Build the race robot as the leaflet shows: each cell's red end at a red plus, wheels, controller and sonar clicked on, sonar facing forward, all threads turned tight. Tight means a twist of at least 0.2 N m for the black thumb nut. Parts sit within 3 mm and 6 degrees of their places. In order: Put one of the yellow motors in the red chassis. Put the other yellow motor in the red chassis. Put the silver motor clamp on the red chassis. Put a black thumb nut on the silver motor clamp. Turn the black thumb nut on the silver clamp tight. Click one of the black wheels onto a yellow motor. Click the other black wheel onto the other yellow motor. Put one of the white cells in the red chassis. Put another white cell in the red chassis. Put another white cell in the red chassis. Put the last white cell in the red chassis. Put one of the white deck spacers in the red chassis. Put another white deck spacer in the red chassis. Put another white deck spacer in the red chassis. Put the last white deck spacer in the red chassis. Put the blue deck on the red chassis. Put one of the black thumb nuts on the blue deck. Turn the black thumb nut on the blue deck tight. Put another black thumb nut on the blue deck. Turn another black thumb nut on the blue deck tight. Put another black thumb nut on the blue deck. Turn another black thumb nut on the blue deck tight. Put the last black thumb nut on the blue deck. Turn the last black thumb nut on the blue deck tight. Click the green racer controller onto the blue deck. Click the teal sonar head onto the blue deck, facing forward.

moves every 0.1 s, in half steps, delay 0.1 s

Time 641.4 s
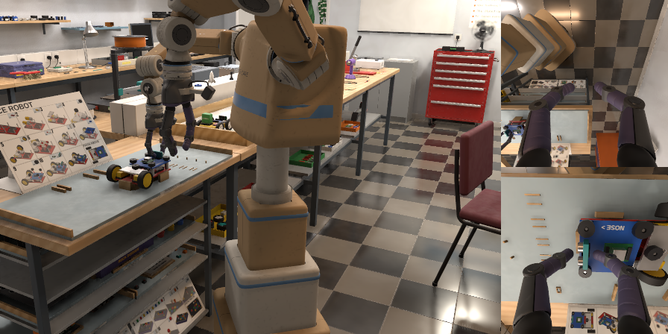C518 R418624659501600502453502412030t500474646i500521646e436529700 L462572499500600500458500409031t500524646i500477647e505489467

hold
R502494501
R502478501
R503456499
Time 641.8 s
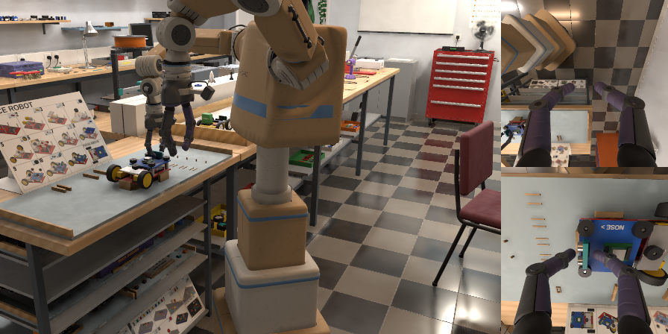C518 R417624659502600502453502412026t500478646i500521646e436529700 L462572499500600500458500409031t500524646i500477647e505489467

R503432490e499452493
R506414480e498430483
R508400468e498416474
R509402462e499420468
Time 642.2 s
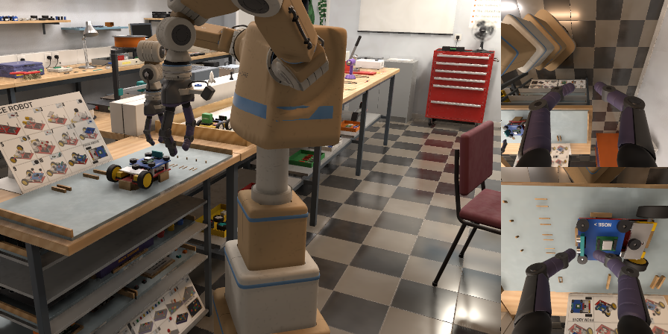C518 R418610656501600501453502412026t500478646i500521646e437520700 L462572499500600500458500409031t500524646i500477647e505490467

R507418465e500430466
R506442476
R505468487
hold
